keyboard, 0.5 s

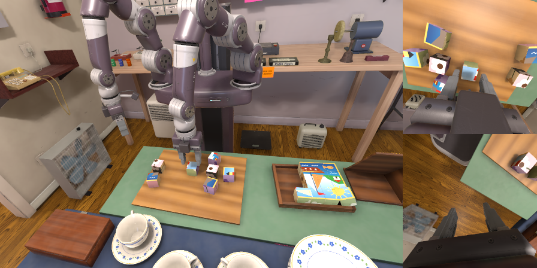R -371 456 696, 0 100 0, 48 0 -88, 60. L -85 524 547, 1 100 0, -98 1 21, 49. Base. Camera 1357, -5 59 80, 100 9 0

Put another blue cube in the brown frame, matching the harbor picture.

L> d1 f7
